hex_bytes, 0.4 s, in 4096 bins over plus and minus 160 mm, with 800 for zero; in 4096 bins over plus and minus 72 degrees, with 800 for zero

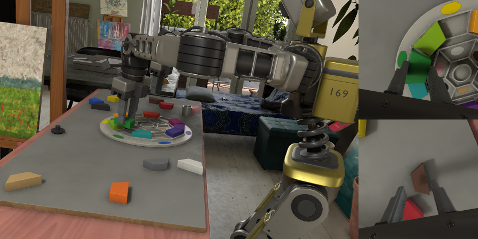R -56 297 1379, -10 99 9, 37 -4 93, 43. L -114 296 947, -8 99 10, 52 -4 85, 33. Base. Camera 1266, 4 29 96, 99 -12 0

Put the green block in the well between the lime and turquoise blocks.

80982481C8008008009B97E68098107FD803815B76800800800
